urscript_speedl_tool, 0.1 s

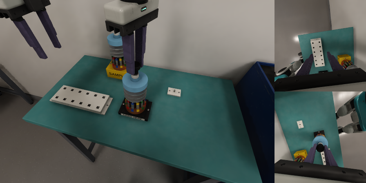R -6 234 307, 0 100 0, -60 0 -80, 32. L -302 235 401, 0 100 0, 27 0 96, 60. Base. Head 5 49. Camera 463, 0 75 66, 100 0 0

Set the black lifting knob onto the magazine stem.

speedl(in_tool([0.000, 0.000, 0.000, 0.00, 0.00, 0.00]), a=5) # right
rq_move(169) # right
speedl(in_tool([0.000, 0.000, 0.000, 0.00, 0.00, 0.00]), a=5) # left
rq_move(136) # left
set_base([0.000, 0.000, 0.00])
set_head([0.00, 0.00])
